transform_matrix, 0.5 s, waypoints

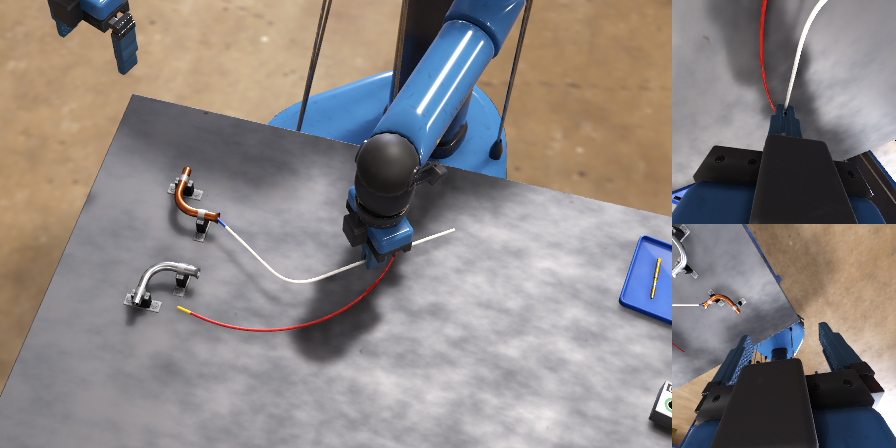R 575 -169 223, 0 0 -100, 0 -100 0, 94. L 528 257 38, 0 -1 -100, -48 -88 0, 3. Base. Camera 1212 607 1368, -45 -27 -85, -58 81 4
right matrix: 1.000 0.000 0.000 0.575 0.000 -1.000 0.000 -0.169 0.000 0.000 -1.000 0.223; gripper: 0.094
left matrix: 0.878 -0.478 0.000 0.528 -0.478 -0.878 -0.005 0.257 0.002 0.005 -1.000 0.038; gripper: 0.003
base: 0.000 0.000 0.000

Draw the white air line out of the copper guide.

left matrix: 0.975 -0.222 -0.002 0.566 -0.222 -0.975 -0.003 0.309 -0.001 0.003 -1.000 0.025; gripper: 0.000
